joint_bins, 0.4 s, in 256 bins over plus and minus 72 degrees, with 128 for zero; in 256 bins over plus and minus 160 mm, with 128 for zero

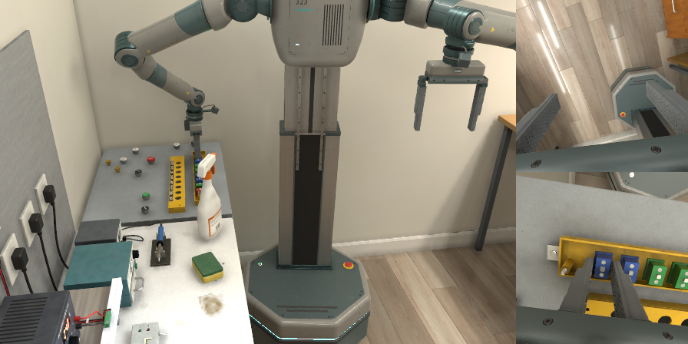R joints -8 71 -115 110 -42 -51 30, -137 -461 31, 0 0 -100, 99 17 0, 27. L joints 74 57 -66 122 88 -103 63, 501 304 444, 0 0 -100, 0 -100 0, 128. Torso joints 930. Base. Camera 1694 -130 948, -88 -4 -48, -4 100 -1

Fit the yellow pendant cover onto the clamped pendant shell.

127 131 128 132 127 127 127 53 128 128 128 128 128 128 128 255 128 128 128 128
